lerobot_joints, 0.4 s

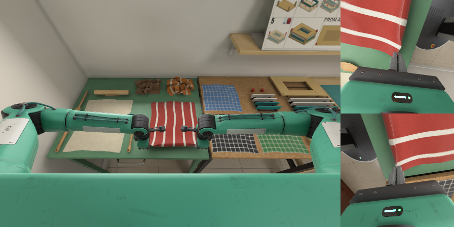R joints 61 42 -100 121 55 -77 -5, 394 -152 831, 0 0 -100, 100 -2 0, 3. L joints 62 38 -102 119 57 -77 -3, 393 124 829, -1 0 -100, -100 0 1, 3. Torso joints 726. Base. Head 0 55. Camera 127 0 1506, 57 0 -82, 0 -100 0
{"right_j1.pos": 61.2, "right_j2.pos": 42.4, "right_j3.pos": -100.0, "right_j4.pos": 121.0, "right_j5.pos": 55.5, "right_j6.pos": -77.4, "right_j7.pos": -4.6, "right_grip.pos": 2, "left_j1.pos": 62.5, "left_j2.pos": 38.3, "left_j3.pos": -101.5, "left_j4.pos": 119.4, "left_j5.pos": 56.7, "left_j6.pos": -77.1, "left_j7.pos": -2.7, "left_grip.pos": 2, "t1.pos": 725.7, "forward.pos": 0.0, "left.pos": 0.0, "turn_left.pos": 0.0, "pan.pos": 0.0, "tilt.pos": 55.1}

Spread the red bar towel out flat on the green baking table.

{"right_j1.pos": 60.9, "right_j2.pos": 42.3, "right_j3.pos": -100.1, "right_j4.pos": 120.7, "right_j5.pos": 55.3, "right_j6.pos": -77.3, "right_j7.pos": -4.6, "right_grip.pos": 4, "left_j1.pos": 62.3, "left_j2.pos": 38.2, "left_j3.pos": -101.6, "left_j4.pos": 119.2, "left_j5.pos": 56.5, "left_j6.pos": -77.0, "left_j7.pos": -2.8, "left_grip.pos": 3, "t1.pos": 725.7, "forward.pos": 0.1, "left.pos": -0.1, "turn_left.pos": 0.0, "pan.pos": 0.0, "tilt.pos": 55.1}
